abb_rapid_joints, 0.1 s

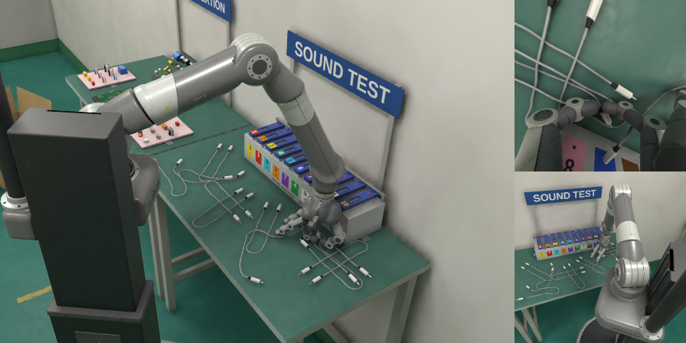R joints 66 63 -2 90 -4 31 -146, 275 -533 805, 0 0 -100, 39 92 0, 3, tips 0 -14 158, 30 125 157, 0 12 161, -30 126 156. Torso joints 889. Base. Camera -973 -442 1912, 82 7 -57, 9 -100 1
MoveAbsJ [66.2,63.0,-2.3,90.4,-3.6,30.8,-146.0], vmax, fine, tool0;
g_MoveTo 3.4;
Set_thumb [0.0,-14.2,158.3];
Set_index [30.3,124.7,156.9];
Set_middle [0.0,12.5,160.7];
Set_ring [-30.3,125.6,156.2];
Set_torso [888.7];
Set_base [0.0,0.0,0.0];

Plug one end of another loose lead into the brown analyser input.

MoveAbsJ [66.3,63.0,-2.3,90.4,-3.6,30.7,-146.1], vmax, fine, tool0;
g_MoveTo 0.0;
Set_thumb [0.0,-10.3,157.3];
Set_index [30.3,124.4,156.4];
Set_middle [0.0,6.5,159.7];
Set_ring [-30.3,125.2,156.1];
